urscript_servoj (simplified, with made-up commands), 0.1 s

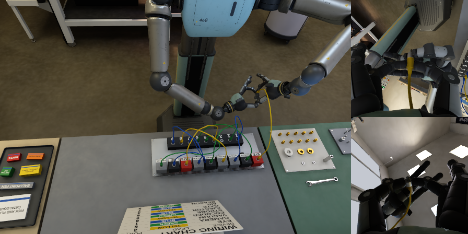R joints 44 7 -113 71 31 49 -16, 298 252 231, -29 91 31, -89 -37 27, 8, tips 0 -16 128, 23 77 145, 0 10 130, -23 86 142. L joints 98 58 -122 115 -68 33 -56, 303 240 242, -55 -33 -77, 82 -42 -40, 7, tips 0 14 128, 23 -85 141, 0 -10 131, -23 -87 141. Torso joints 846. Base. Camera 975 -278 1049, -56 9 -83, 9 99 5
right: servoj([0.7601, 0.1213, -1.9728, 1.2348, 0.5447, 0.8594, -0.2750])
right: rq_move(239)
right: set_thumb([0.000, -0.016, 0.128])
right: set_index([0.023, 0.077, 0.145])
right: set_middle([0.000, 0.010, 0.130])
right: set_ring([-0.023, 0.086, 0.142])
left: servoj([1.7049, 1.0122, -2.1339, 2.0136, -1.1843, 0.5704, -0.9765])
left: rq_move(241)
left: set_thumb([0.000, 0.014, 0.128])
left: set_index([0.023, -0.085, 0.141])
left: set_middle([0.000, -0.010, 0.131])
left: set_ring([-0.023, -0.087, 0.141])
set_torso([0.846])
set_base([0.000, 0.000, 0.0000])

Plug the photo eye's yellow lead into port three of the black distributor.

right: servoj([0.7593, 0.1205, -1.9728, 1.2356, 0.5448, 0.8577, -0.2754])
right: set_thumb([0.000, -0.015, 0.128])
right: set_ring([-0.023, 0.087, 0.142])
left: rq_move(255)
left: set_thumb([0.000, -0.001, 0.118])
left: set_index([0.023, -0.078, 0.145])
left: set_middle([0.000, 0.017, 0.110])
left: set_ring([-0.023, -0.083, 0.143])
set_base([0.000, 0.000, 0.0004])
